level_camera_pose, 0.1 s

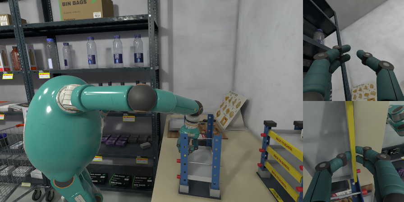R 154 424 756, -12 98 16, -96 -16 23, 3, tips 0 -11 145, 12 9 145, -12 9 146. L -290 219 1246, 56 -83 -2, 37 27 -89, 12, tips 0 15 145, 12 -14 147, -12 -14 146. Base. Camera 539, -1 21 98, 100 3 0
R538606439488598516404484523003t500500500i500500500m500500500 L427555561556417498537527411012t500500500i500500500m500500500 B500500500

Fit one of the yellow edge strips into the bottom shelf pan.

R537608439489598517404486523000t500516492i500487494m500488495 L427555562556417498537527411013
